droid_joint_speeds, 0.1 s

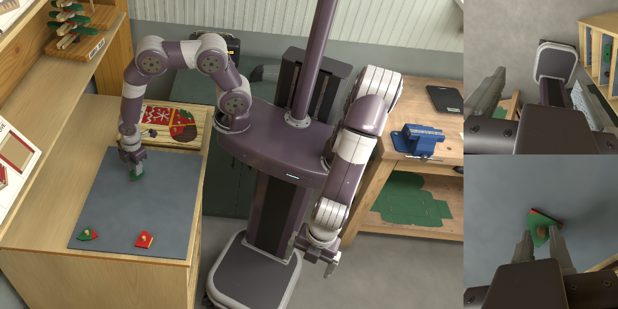R joints 59 28 52 85 -1 13 -47, 232 -479 46, 0 0 -100, -19 -98 0, 25. L joints 3 18 12 117 0 33 -3, 394 207 235, 0 0 -100, 0 -100 0, 94. Torso joints 872. Base. Camera 950 193 1127, -64 -27 -72, -45 89 7

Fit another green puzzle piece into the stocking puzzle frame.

[0.00, 0.13, 0.01, -0.08, 0.00, -0.06, 0.00, 0.74, 0.00, 0.00, 0.00, 0.00, 0.00, 0.00, 0.00, 0.00, 0.000, 0.000, 0.000, 0.00]
